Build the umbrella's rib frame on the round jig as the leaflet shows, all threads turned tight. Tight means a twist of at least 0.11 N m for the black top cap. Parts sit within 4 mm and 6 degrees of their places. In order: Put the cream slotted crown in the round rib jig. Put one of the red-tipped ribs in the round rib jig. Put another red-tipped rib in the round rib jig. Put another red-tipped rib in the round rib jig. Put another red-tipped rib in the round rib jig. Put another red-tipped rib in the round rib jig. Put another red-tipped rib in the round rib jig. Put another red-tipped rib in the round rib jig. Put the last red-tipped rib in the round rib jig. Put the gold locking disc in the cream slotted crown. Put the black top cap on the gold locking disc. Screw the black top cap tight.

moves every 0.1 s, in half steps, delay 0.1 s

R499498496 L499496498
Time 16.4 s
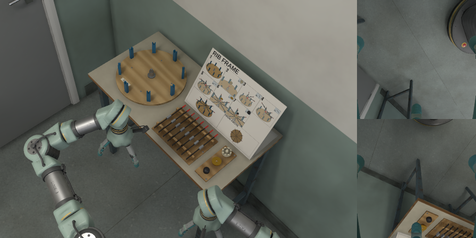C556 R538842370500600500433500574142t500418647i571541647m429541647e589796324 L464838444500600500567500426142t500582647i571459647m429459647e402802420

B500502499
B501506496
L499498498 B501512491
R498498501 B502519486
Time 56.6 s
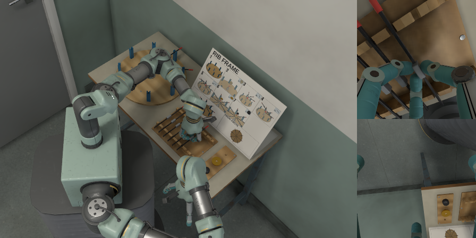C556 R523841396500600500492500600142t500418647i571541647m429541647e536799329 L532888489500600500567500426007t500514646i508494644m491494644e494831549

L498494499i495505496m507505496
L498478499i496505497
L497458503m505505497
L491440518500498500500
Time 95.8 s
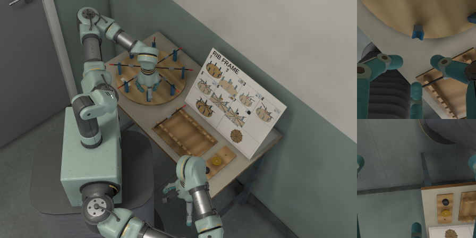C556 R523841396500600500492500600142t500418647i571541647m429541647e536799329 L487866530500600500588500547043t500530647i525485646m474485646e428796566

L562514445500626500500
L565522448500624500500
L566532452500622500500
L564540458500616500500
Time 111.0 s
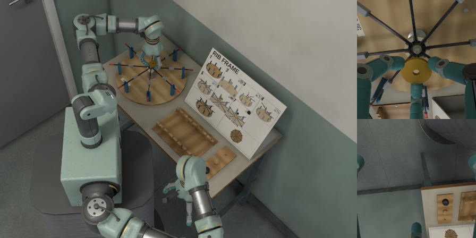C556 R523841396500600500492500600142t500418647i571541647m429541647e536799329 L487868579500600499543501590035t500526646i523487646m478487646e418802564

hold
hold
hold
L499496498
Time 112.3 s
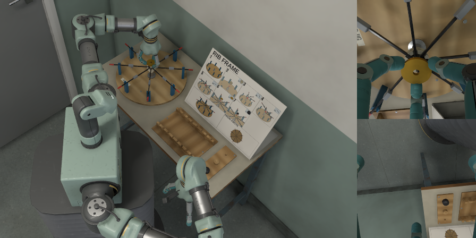C556 R523841396500600500492500600142t500418647i571541647m429541647e536799329 L486870581500600500543500590035t500526646i523487646m478487646e418802564

L499504498
L499508498
L499510498
L499512498
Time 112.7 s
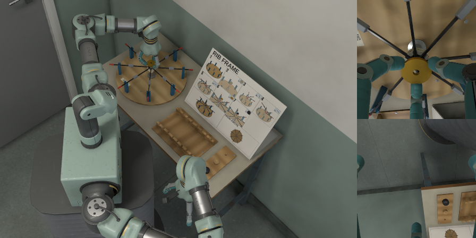C556 R523841396500600500492500600142t500418647i571541647m429541647e536799329 L486871581500600500543500590035t500526646i523487646m478487646e418802564

L499512498
L499510498
L499510498
L499508498t500492498
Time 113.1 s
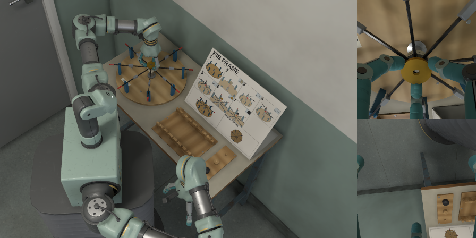C556 R523841396500600500492500600142t500418647i571541647m429541647e536799329 L486874581500600500543500590035t500526646i523487646m478487646e418803564

hold
hold
hold
Lt500494498i491505497m509505497
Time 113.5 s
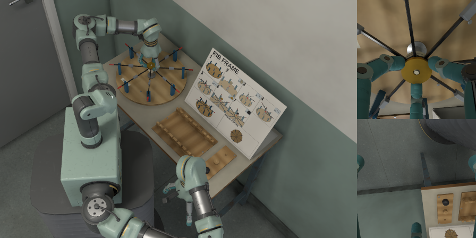C556 R523841396500600500492500600142t500418647i571541647m429541647e536799329 L486875581500600500543500590037t500528646i524487646m477487646e418803564

Lt500498499i497502499m503502499
Lt500501500i501500500m499500500
Lt500502500i502499500m498499500
L498498499t500503500i503498500m497498500
Lt500504500i503498500m497497500
Lt500506500i507495501m493495501
Lt500505500i508495501m492495501
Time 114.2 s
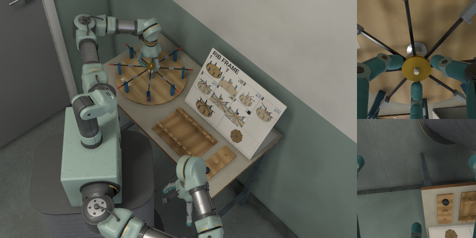C556 R523841396500600500492500600142t500418647i571541647m429541647e536799329 L486875581500600500543500590046t500532647i527485646m474485646e418803564

Li508495501m492495501
Li506496501m493496501
L499496498t500501500
L499486496
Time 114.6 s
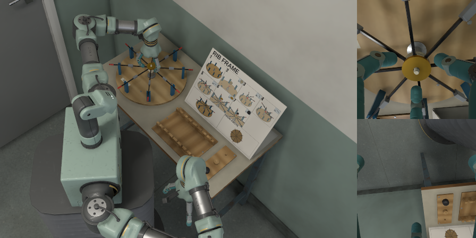C556 R523841396500600500492500600142t500418647i571541647m429541647e536799329 L486874581500600500543500590059t500535647i534481646m467481646e418803564

L503472490
L513464468501498498500i498501500m501501500
L526464439500496500500i497502500m503502500
L545470403500492500500i497502500m504502500
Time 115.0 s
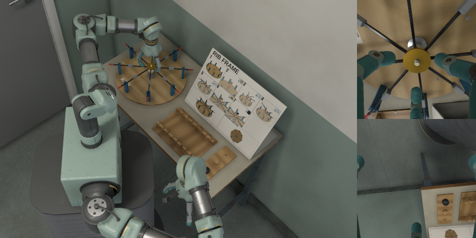C556 R523841396500600500492500600142t500418647i571541647m429541647e536799329 L488870577500600500542500591060t500536647i534481647m466480647e419802564

L556478377500488500500
L565486361500486500500
L567490353500484500500
L568496349500482500500i499500500
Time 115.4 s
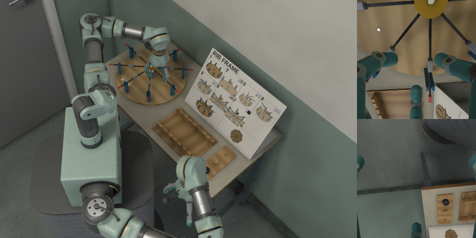C556 R523841396500600500492500600142t500418647i571541647m429541647e536799329 L499868555500600500535500594056t500536647i532482647m469482647e429803567

L568498349500478500500
L568502349498478499500
L568504349498478499500e654516492
L568508349498478499500e664516478
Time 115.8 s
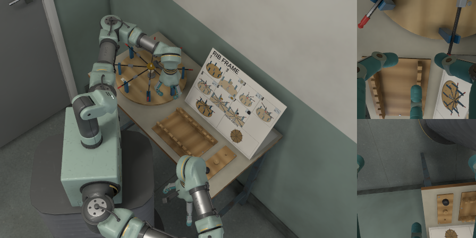C556 R523841396500600500492500600142t500418647i571541647m429541647e536799329 L511868529500600500524500597056t500536647i531482647m469482647e452807568

L568510349500476500500e670516466
L568514349500476500500e673522450
L568514349500476500500
L568516351499478498500
